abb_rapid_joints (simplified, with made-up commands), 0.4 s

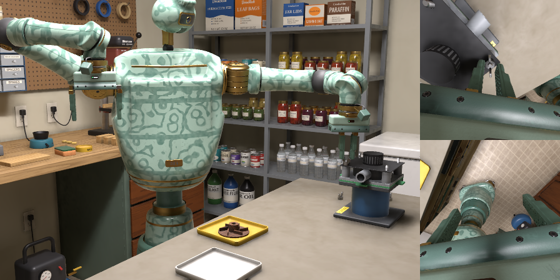R joints 145 54 -123 124 -93 100 -151, 362 -242 332, 0 0 -100, 0 -100 0, 110. L joints 84 79 -78 95 -128 111 -34, 424 488 197, -1 -1 -100, -25 -97 1, 20. Torso joints 374. Base. Camera 1687 -214 493, -96 21 -18, 22 98 0
T_ROB_R: MoveAbsJ [145.0,53.9,-122.8,124.1,-93.0,100.5,-150.7], v10, fine, tool0;
T_ROB_R: g_MoveTo 110.0;
T_ROB_L: MoveAbsJ [83.7,78.9,-78.0,95.3,-127.5,111.1,-34.1], v10, fine, tool0;
T_ROB_L: g_MoveTo 20.0;
Set_torso [374.5];
Set_base [0.0,0.0,0.0];

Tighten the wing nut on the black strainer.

T_ROB_L: MoveAbsJ [84.0,79.0,-79.3,95.4,-126.9,109.6,-58.2], v20, fine, tool0;
Set_base [0.0,0.1,0.0];
